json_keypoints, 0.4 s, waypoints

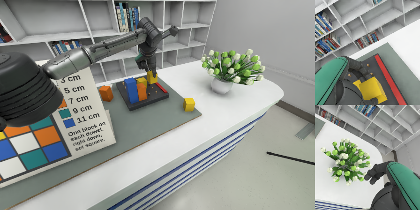R 579 -468 403, -1 1 -100, 98 20 -1, 63, tips 15 8 125, 24 86 126, 6 85 125, -10 40 66, -21 39 59. L 770 28 134, 10 -17 -98, -87 -49 0, 35, tips 15 -22 124, 24 -71 125, 6 -71 125, -10 -43 56, -22 -41 51. Base. Head 0 22. Camera 245 0 386, 75 0 -66, 0 -100 0
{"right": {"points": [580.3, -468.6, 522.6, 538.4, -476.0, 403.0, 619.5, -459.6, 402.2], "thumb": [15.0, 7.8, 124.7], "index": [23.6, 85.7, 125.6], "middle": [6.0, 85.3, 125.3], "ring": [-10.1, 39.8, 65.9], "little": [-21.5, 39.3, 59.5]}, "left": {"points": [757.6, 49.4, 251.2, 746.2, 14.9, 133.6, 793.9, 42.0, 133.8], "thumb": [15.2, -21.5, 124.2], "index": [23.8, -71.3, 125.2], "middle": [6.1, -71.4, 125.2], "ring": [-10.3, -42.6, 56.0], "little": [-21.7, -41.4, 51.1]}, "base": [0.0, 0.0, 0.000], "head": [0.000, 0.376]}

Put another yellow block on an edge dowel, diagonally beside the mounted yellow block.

{"right": {"points": [580.3, -468.5, 522.7, 538.2, -475.5, 403.1, 619.5, -459.1, 402.3], "thumb": [15.0, 7.6, 124.7], "index": [23.6, 86.0, 125.6], "middle": [6.0, 86.3, 125.3], "ring": [-10.2, 40.2, 65.0], "little": [-20.8, 39.3, 58.9]}, "left": {"points": [757.5, 49.3, 214.2, 752.2, 18.3, 96.7, 787.3, 38.2, 96.8], "thumb": [16.2, -42.6, 119.1], "index": [22.8, -62.1, 123.1], "middle": [6.1, -61.4, 122.2], "ring": [-10.5, -43.0, 55.8], "little": [-20.9, -40.5, 51.9]}, "base": [0.0, -0.2, 0.000]}
